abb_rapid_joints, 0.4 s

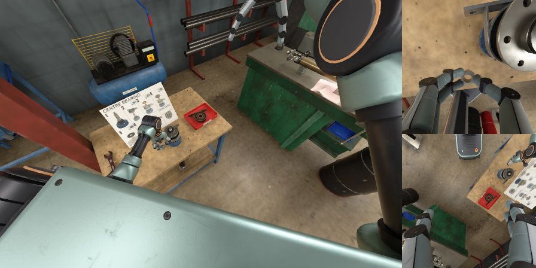R joints 113 -19 4 8 -115 -69, 621 -28 674, 0 0 -100, 0 100 0, 126, tips 0 -75 146, 12 74 147, -12 74 147. L joints 5 17 89 17 -93 128, 445 344 110, 0 0 -100, 62 -79 0, 15, tips 0 15 143, 12 -16 146, -12 -16 145. Torso joints 929. Base. Camera 122 19 857, 53 13 -84, 24 -97 0
T_ROB_R: MoveAbsJ [112.6,-19.1,4.1,7.9,-115.4,-68.9], vmax, fine, tool0;
T_ROB_R: g_MoveTo 126.1;
T_ROB_R: Set_thumb [0.0,-74.9,145.6];
T_ROB_R: Set_index [11.5,73.6,146.7];
T_ROB_R: Set_middle [-11.5,73.6,146.7];
T_ROB_L: MoveAbsJ [4.8,17.0,88.7,17.0,-93.3,127.9], vmax, fine, tool0;
T_ROB_L: g_MoveTo 14.5;
T_ROB_L: Set_thumb [0.0,15.3,143.4];
T_ROB_L: Set_index [11.5,-16.4,145.7];
T_ROB_L: Set_middle [-11.5,-16.3,145.3];
Set_torso [928.6];
Set_base [0.0,0.0,0.0];

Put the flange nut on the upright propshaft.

T_ROB_R: MoveAbsJ [112.5,-19.1,4.2,7.9,-115.4,-68.9], vmax, fine, tool0;
T_ROB_L: MoveAbsJ [17.4,14.8,84.9,14.4,-102.1,148.7], vmax, fine, tool0;
T_ROB_L: g_MoveTo 0.5;
T_ROB_L: Set_thumb [0.0,-8.7,131.4];
T_ROB_L: Set_index [11.5,4.6,136.7];
T_ROB_L: Set_middle [-11.5,3.8,137.2];
Set_base [-0.1,0.0,0.0];
